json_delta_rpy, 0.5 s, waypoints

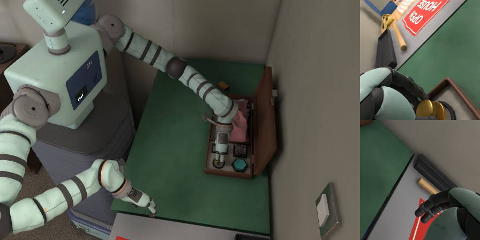R 413 -260 122, 0 0 -100, 100 -3 0, 44, tips 13 11 104, 18 68 105, 3 68 105. L 579 57 68, -1 0 -100, -29 96 1, 21, tips 13 -22 104, 19 -55 105, 4 -56 105. Base. Camera 689 -607 1025, -25 62 -75, 93 36 -2

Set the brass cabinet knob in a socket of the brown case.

{"right": {"position": {"x": 0.2, "y": -0.3, "z": -0.2}, "thumb": {"thumb_x": 0.0, "thumb_y": 0.1, "thumb_z": 0.0}, "index": {"index_x": 0.6, "index_y": 0.4, "index_z": 0.2}}, "left": {"position": {"x": 3.6, "y": 1.9, "z": -11.0}, "rotation": {"roll": -0.1, "pitch": -1.0, "yaw": 0.5}, "grip": 0.08, "thumb": {"thumb_x": 1.6, "thumb_y": -15.7, "thumb_z": -4.7}, "index": {"index_x": -1.0, "index_y": 10.8, "index_z": -3.2}, "middle": {"middle_x": 0.0, "middle_y": 5.7, "middle_z": -2.0}}}
